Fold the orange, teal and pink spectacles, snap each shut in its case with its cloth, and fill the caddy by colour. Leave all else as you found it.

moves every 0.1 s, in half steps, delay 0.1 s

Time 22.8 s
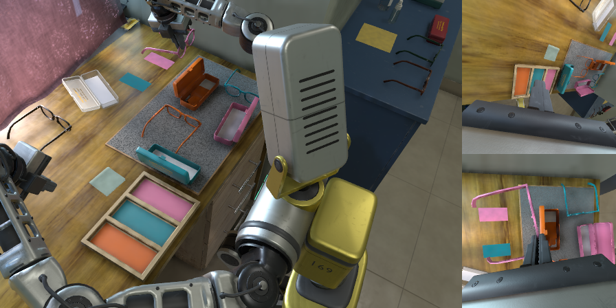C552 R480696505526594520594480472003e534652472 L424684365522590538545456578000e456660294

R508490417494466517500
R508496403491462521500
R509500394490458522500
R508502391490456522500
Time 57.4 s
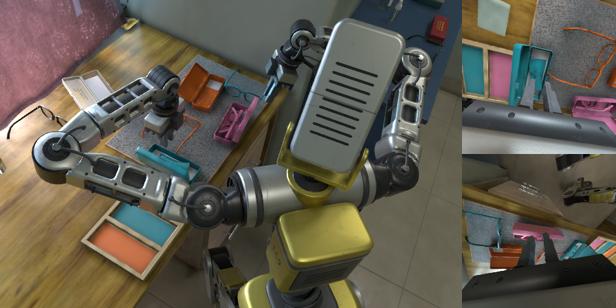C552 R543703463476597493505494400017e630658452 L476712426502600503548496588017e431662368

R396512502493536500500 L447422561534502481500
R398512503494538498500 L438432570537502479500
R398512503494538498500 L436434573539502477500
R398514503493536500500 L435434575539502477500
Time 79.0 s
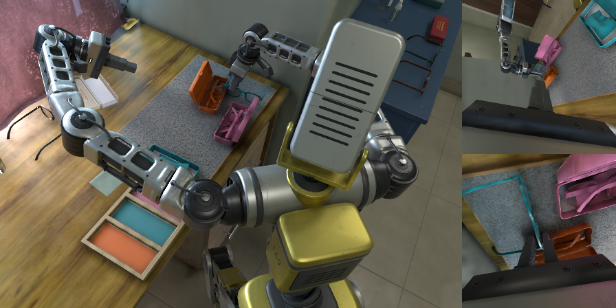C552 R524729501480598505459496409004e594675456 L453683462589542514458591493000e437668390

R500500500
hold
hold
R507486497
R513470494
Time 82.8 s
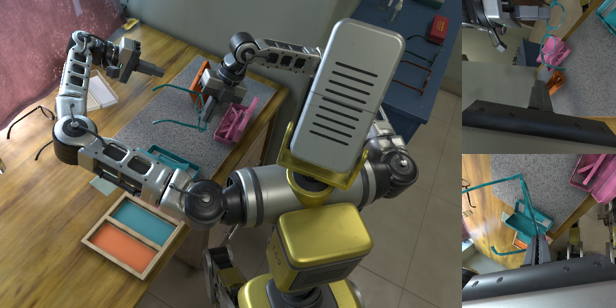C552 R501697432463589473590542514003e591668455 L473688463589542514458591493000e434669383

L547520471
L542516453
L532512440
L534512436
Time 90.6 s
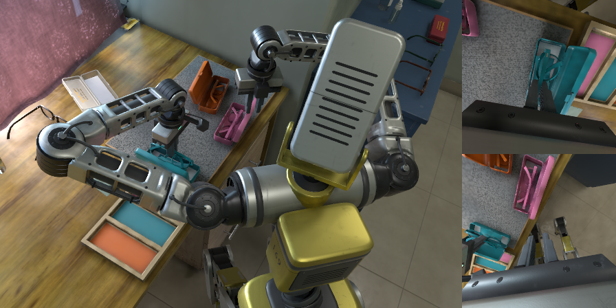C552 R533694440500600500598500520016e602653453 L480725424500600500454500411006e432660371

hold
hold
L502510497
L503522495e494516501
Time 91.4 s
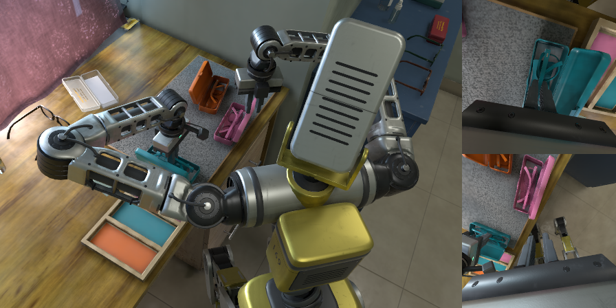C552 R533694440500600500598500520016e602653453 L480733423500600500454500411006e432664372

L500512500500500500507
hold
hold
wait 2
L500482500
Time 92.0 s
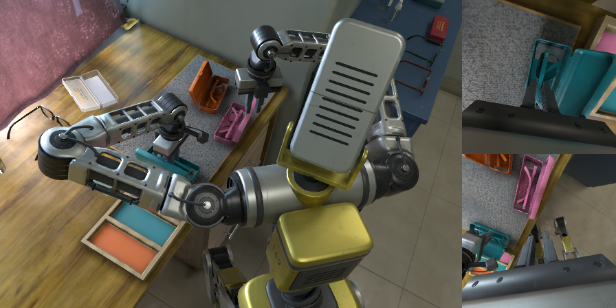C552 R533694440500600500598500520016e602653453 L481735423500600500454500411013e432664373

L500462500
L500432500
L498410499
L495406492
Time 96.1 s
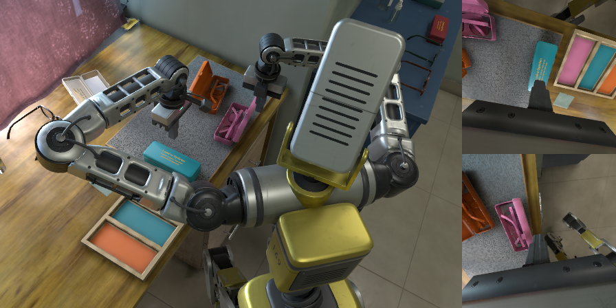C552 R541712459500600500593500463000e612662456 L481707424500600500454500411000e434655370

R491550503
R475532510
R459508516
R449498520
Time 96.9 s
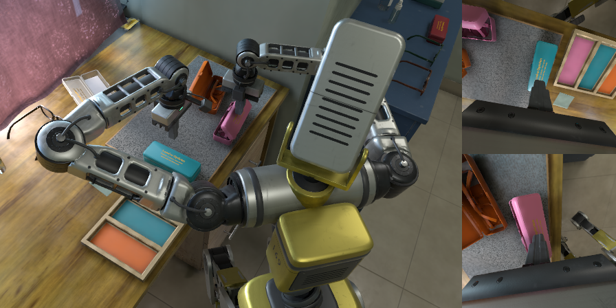C552 R525723465501600500593499463000e596669456 L481707424500600500454500411000e434655370

R472540510
R482534505
R491526503
hold
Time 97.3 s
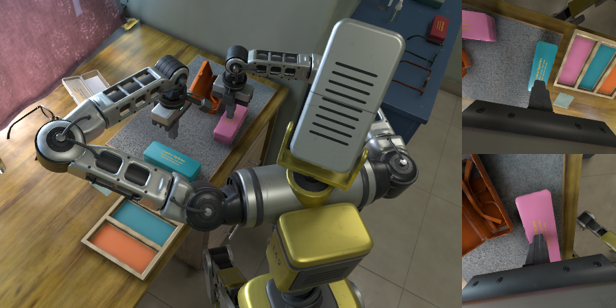C552 R521729467501600500593499463000e592672456 L481707424500600500454500411000e434655370

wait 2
R500512500
R500510500 L500500504
R502496501 L501502517500508500500
R507478500 L502502537503518502500
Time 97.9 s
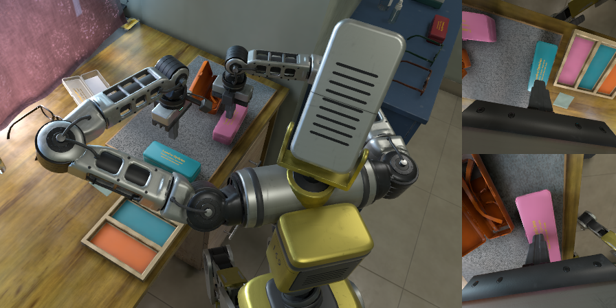C552 R520729467500600500593500463000e591672456 L481707424500600500454500411000e434655370

R533448497 L505502565505532503500
R561430494 L508502591506544506500
R584434492e586458503 L512504607507552507500e535480575
R595444490 L511506612510556507500
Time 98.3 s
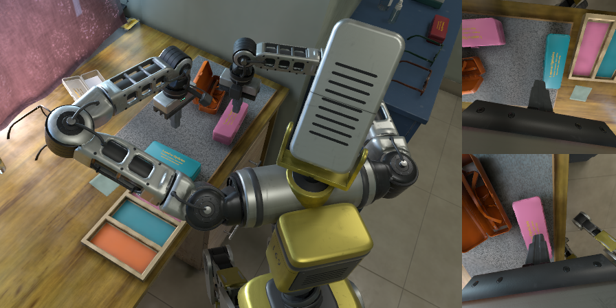C552 R529718466500600500593500463000e603665457 L482707440497600504432501427000e440652384

R600448489 L510506614510556507500
R602452490 L510504614510556507500
R602454490 L510504614510556507500
R595456490 L511504612510556507500
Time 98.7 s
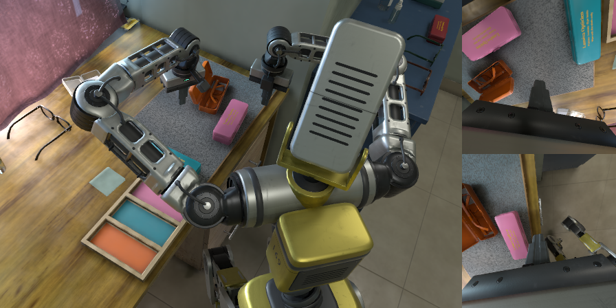C552 R548708464500600500593500463000e619661455 L484708461496599510410501456000e446652396

R572466492 L513504613510556507500
R547478494 L512504615510556507500e556516560
R524490496 L511504612511556505500
L510504602511552505500
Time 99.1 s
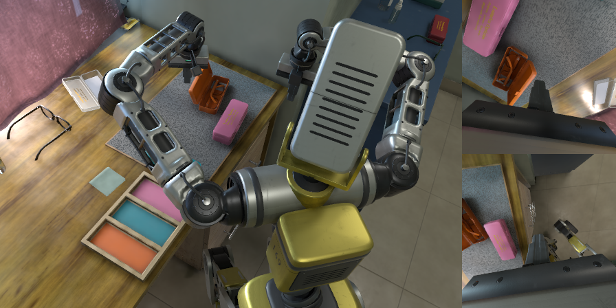C552 R564701463500600500593500463000e634660451 L487709488498598519400498501000e460657414

R500500500 L508502579508540505500
L505502551505526503500
L501500524503512502500
L499500509
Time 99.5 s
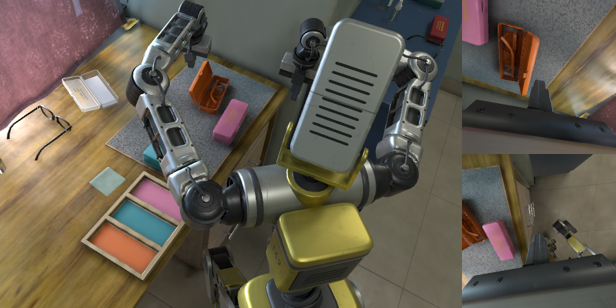C552 R565701462500600500593500463000e634660451 L488710502501597523404495526000e468661420

hold
hold
L500514500
L500530500
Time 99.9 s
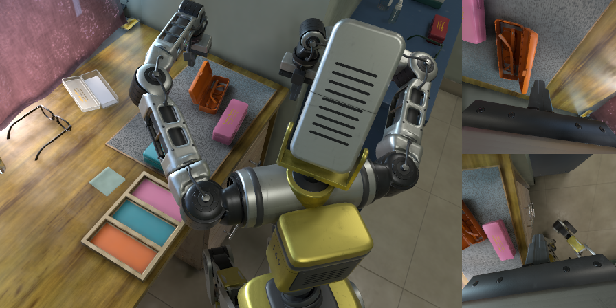C552 R565701462500600500593500463000e634660451 L488710503501597524404494527000e469661421

L500548500
L504556498
L515538495
L530510491
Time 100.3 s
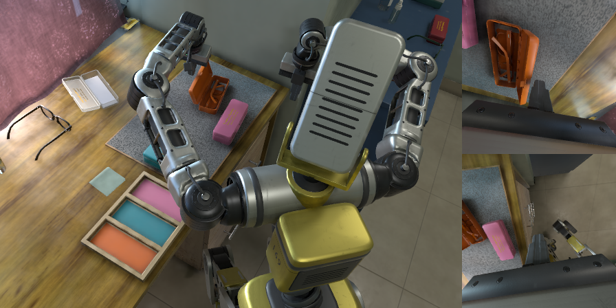C552 R565701462500600500593500463000e634660451 L489720503501597524404494527000e468665421

L544490488
L550486485
L553494484
L553504484
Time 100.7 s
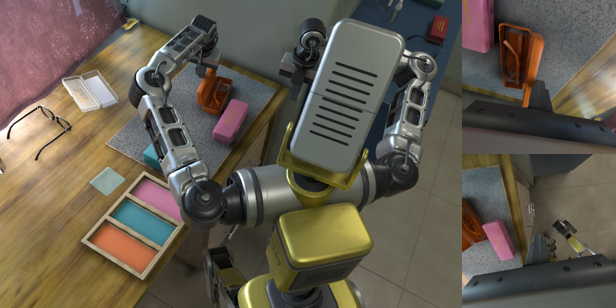C552 R565701462500600500593500463000e634660451 L500719500500597524404494527000e469663421

L549518487
L544528488
L535536489
L527538491
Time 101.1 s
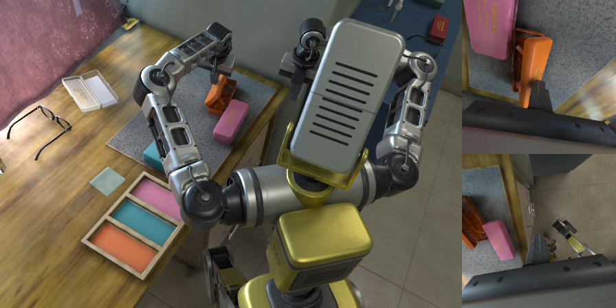C552 R565701462500600500593500463000e634660451 L509724497500597524404494527000e472664423

L515534495
L508526498
L503514499
hold
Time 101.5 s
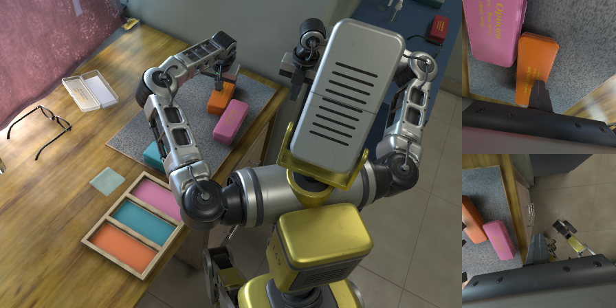C552 R565700462500600500593500463000e634660451 L511728497500597525404494527000e472666423

hold
L501498498
L505484503498500499500
L515468517500500496500
L525458531501498491540
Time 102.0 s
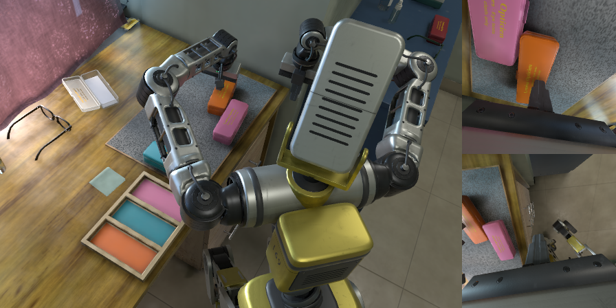C552 R565701462500600500593500463000e634660451 L513725498502597524404495527000e474665424

L527470532501498491540
L521488526502500494540
L512498515500500496536
hold
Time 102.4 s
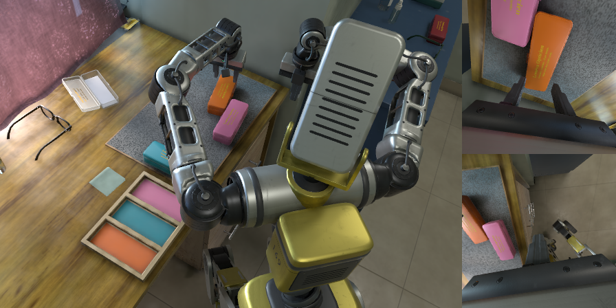C552 R565701462500600500593500463000e634660451 L517721503506597525403500526067e479665426

hold
hold
L498510499
L498524499502502501500
L498544499
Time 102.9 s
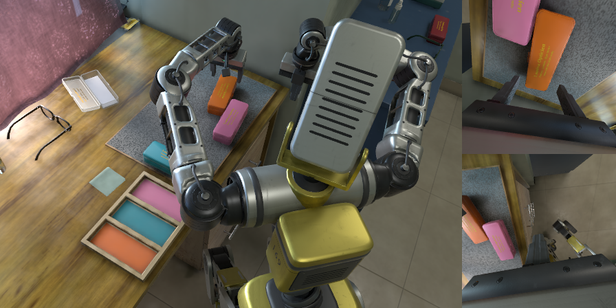C552 R565701462500600500593500463000e634660451 L517722504507597525403500526076e480666426

L500554500
L500546500
L501530498500500500460
L500516500500500500460
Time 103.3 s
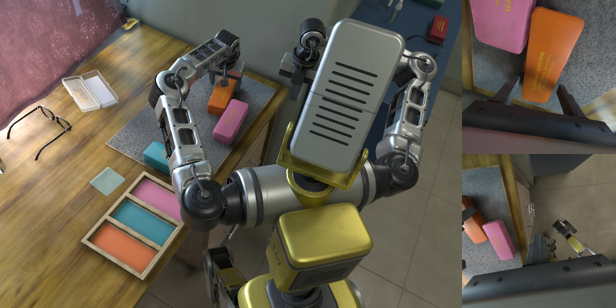C552 R565701463500600500593500463000e634660451 L517731503507597525404500527076e479670427

L500508500500500500460
L500508500500500500490
L500508500500500500490
L500508500500500500490
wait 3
L497494501
L493476500e498480496
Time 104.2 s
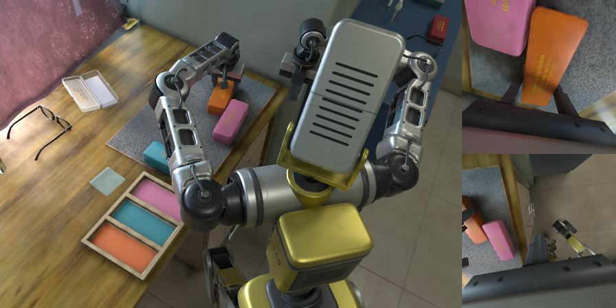C552 R565701462500600500593500463000e634660451 L517732503507597525404500527059e479671427

L490442493
L491418485
L492408478
L492412476
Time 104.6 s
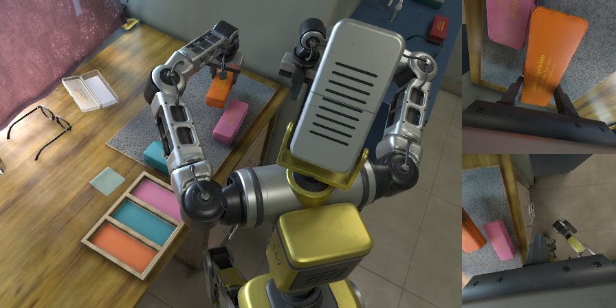C552 R565701462500600500593500463000e634660451 L515717501507596526404500527059e476662424

L496432481
L496456488
L499480494
hold
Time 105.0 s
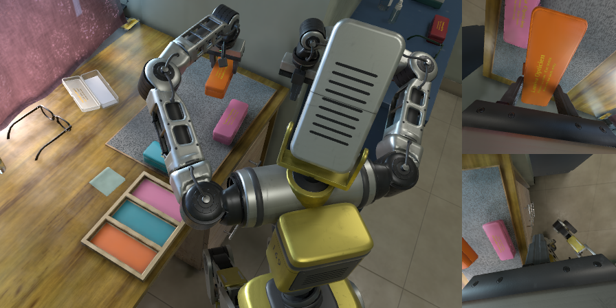C552 R565701462500600500593500463000e634660451 L514707498507597525404500527059e474657422

hold
hold
B500500503
B499500510
B498500521
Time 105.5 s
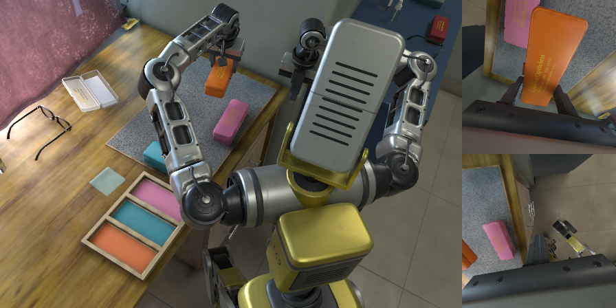C552 R564701463500600500593500464000e634660452 L514707497506597525403500526059e474657421

R498500499 L498500499 B497500532
B496500543
R497500501 L498500499 B496500553
L498500499 B495500561
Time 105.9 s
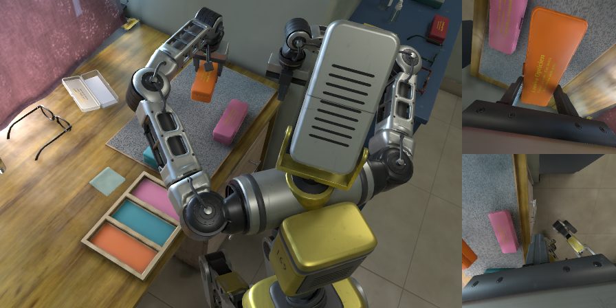C552 R551701461500600500597500476000e621660459 L497707489503597526401500514059e467657408

B494499567
L498500499 B494499573
B494499577
L498500499 B493500579
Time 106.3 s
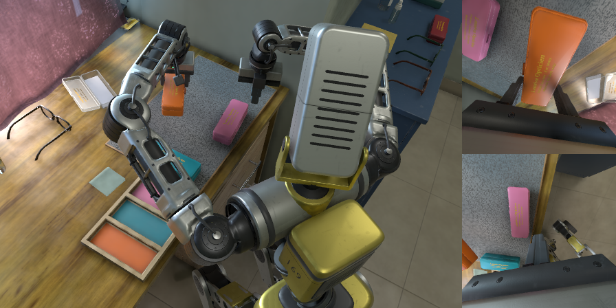C552 R533701455500600500600500494000e606660466 L474707473498597526400500495059e461657391

B493500580
B493500579
B494499577
B494499572
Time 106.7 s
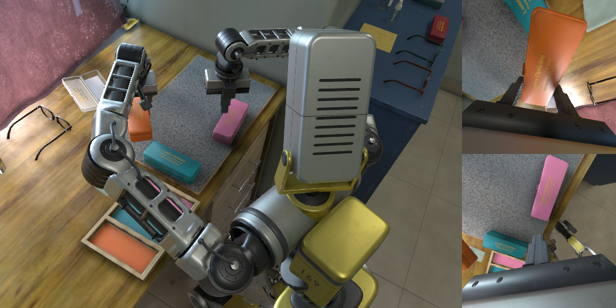C552 R512701443501600500598499518000e580660471 L450707446492597525404500472059e456657364

B494500566
B495500559
B496500551
L501500503 B497500541
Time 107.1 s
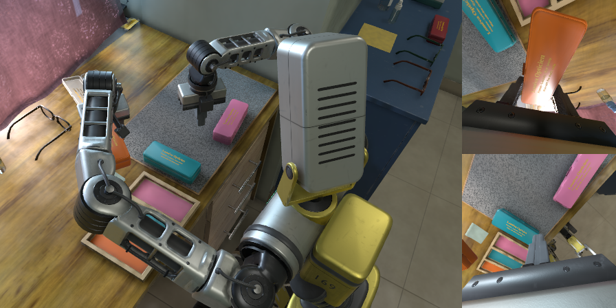C552 R497701430500600500593499536000e558660470 L436707422488596523411500454059e458657341

B497500530
R502500501 L502500501 B498500520
hold
R502500501 L501500503
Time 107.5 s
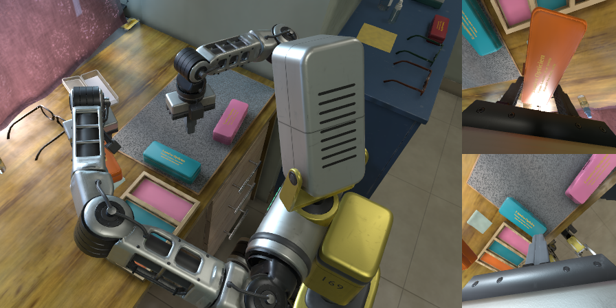C552 R492701424500600501590499544000e547660468 L432707411486597522415500447059e461657330

hold
hold
hold
L504504486500496500500
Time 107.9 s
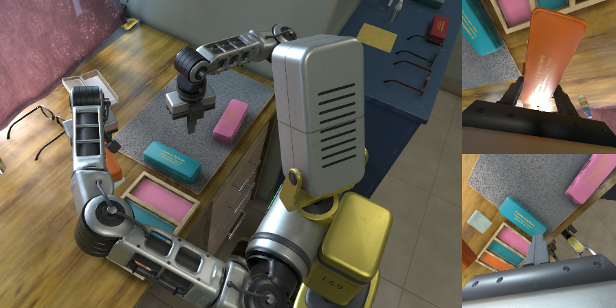C552 R492701425500600500590500544000e547660469 L432707411486597522415500447059e461657330

L512510467500490500500
L517516440500482500500
L527524418500476500500
L531528404498474499500
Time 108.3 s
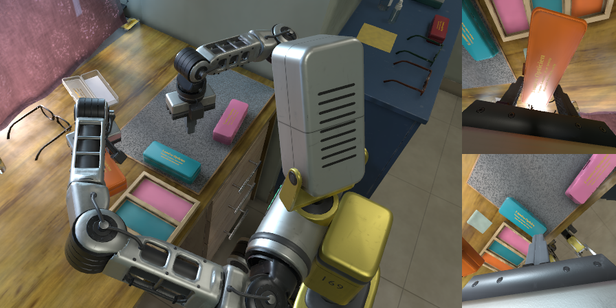C552 R492701425500600500590500544000e547660468 L435710402483596521421499439059e459656323

L533530400499472497500
L533530400499472497500
L533530400498472499500
L532528402498472499500
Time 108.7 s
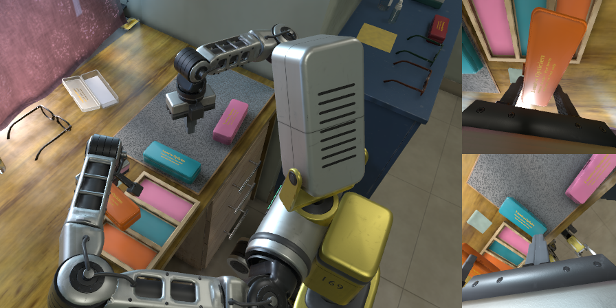C552 R492701424500600500590500544000e547660468 L443717378480596517437500422059e459655298

L531526408498474499500e516502424
L523520431498480499500
L515514458500486500500
L507508478
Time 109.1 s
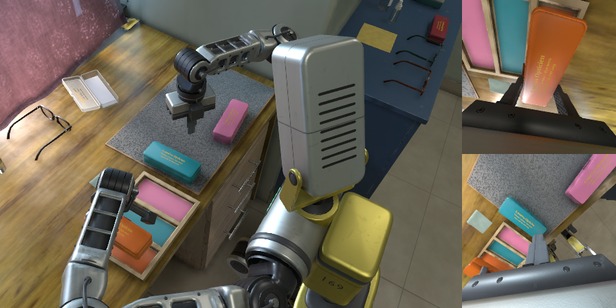C552 R492701424500600500590500544000e547660468 L448721364478597513449500414059e461656286

hold
hold
hold
hold
L501514498
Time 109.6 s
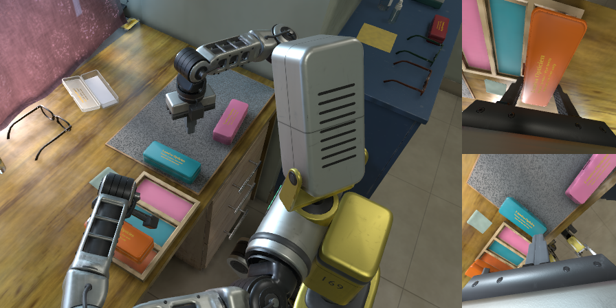C552 R492701425500600500590500544000e547660468 L449722362478597513450500413059e462656284

L502530497500498500500
L502544497
L501548498
L500540500
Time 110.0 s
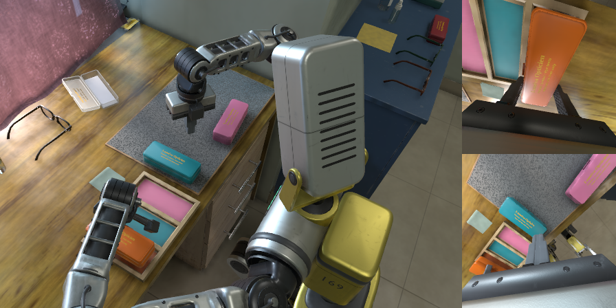C552 R492701424500600500590500544000e547660468 L449729362477597513451500413059e460660285

L500528500
L500514500
L500510500500500500510
L500510500500500500508
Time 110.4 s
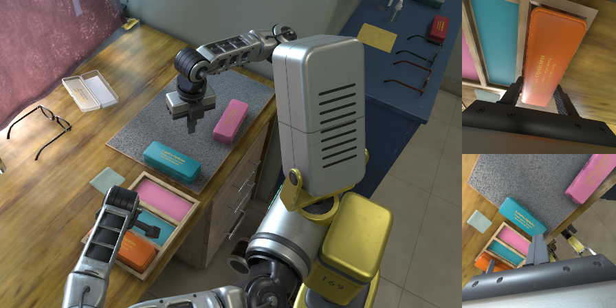C552 R492700424500600500590500544000e547660468 L449733362477597513451500413059e460661285

hold
hold
hold
hold
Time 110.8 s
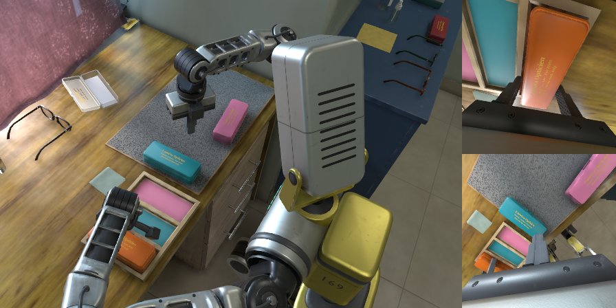C552 R492701424500600500590500544000e547660468 L449734362477597513451500413067e460662285

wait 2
R508506510500506500540 L500486500
R518514524500516500540 L499470497
R534524543500528500540 L499446490e514476483
R547534559500538500536 L497430479e520472473
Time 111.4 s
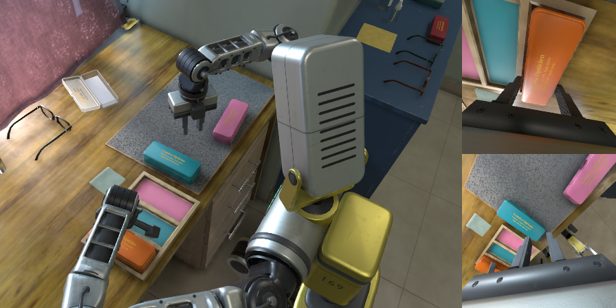C552 R494702427500600500592500539040e550661470 L449731362477597513451500413067e460661284

R555540569500546500500 L496424459
R559542571500550500500 L494428439
R559542571500550500500 L493436426
R558542573500548500500 L491440422
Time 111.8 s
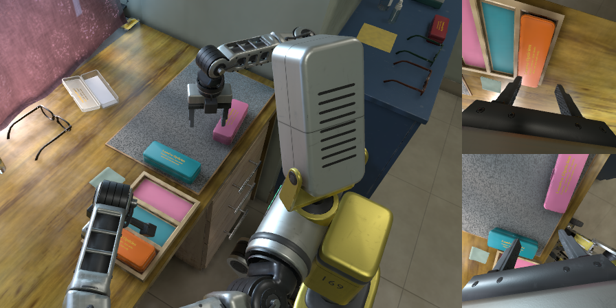C552 R505710441500600500600500508076e566667477 L448715353477596513451500413067e466657274

R556542572500546500500 L489444424
R553536565500542500500 L492450431
R540528549500532500500 L495464449
R524518532501522498500 L496478466
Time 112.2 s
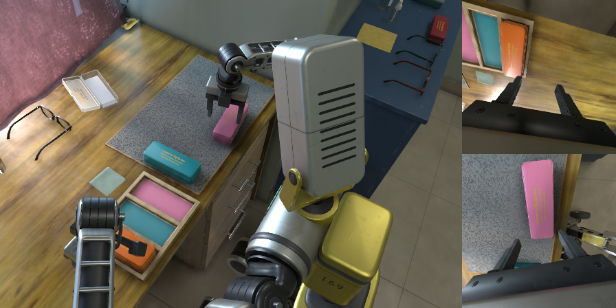C552 R518719457500600500596500470076e587674479 L446702336477596513451501413067e475662259

R510508514 L496490483
R502502504
R500500500500500500500
hold
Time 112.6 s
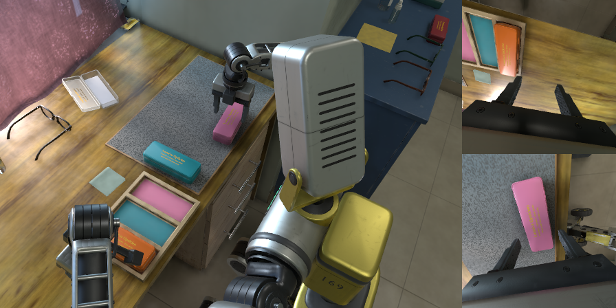C552 R520721460500600500593500464076e589675479 L446700333477596513451500413067e476663257

hold
R500500500
R500506500
R499516502
R497532501500502500500
R497548501e500506500
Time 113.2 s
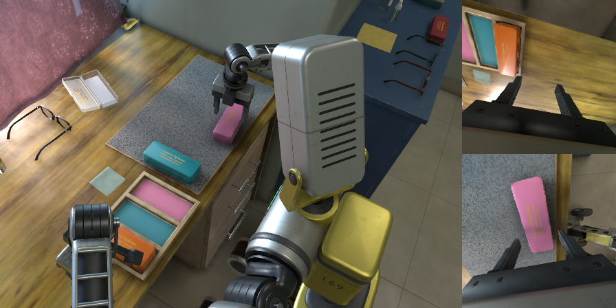C552 R520723460500600500593500464076e589676479 L446700333477596513451500413067e476663258

R500552500e504506500
R500538500
R500524500500500500460
R500510500500500500460
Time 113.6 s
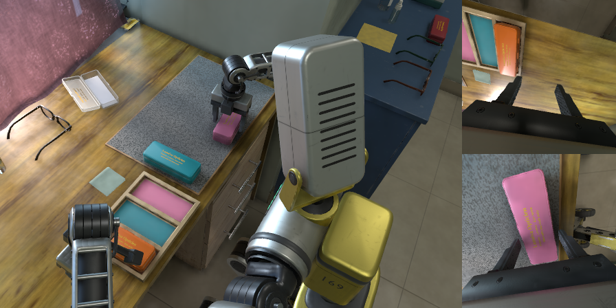C552 R520732460500600500593500463076e589677479 L446700333477596513451500413067e476663258

R500504500500500500460
R500502500500500500490
R500502500500500500490
R500502500500500500490
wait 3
R500486500
R498468499
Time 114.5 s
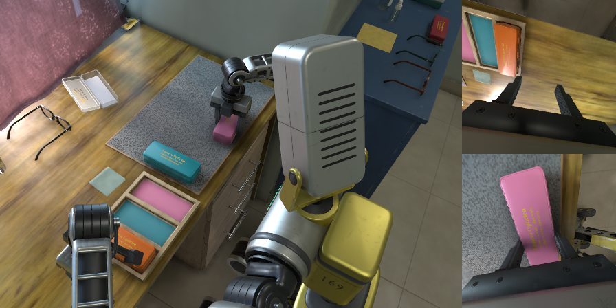C552 R520733460501600500593499463059e589677479 L446700333477597513451500413067e476663258

R498442496
R494428491500496500500
R481434466500480500500
R467452441500464500500
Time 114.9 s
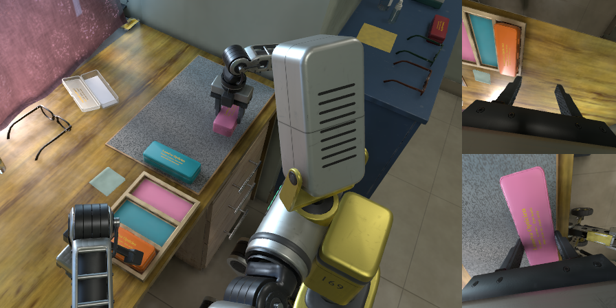C552 R519721459500600500594500465059e588675479 L446700333477596513451500413067e476663258

R454474420500452500500e426470497
R450490411500446500500
R448498407500444500500
R448502404500444500500
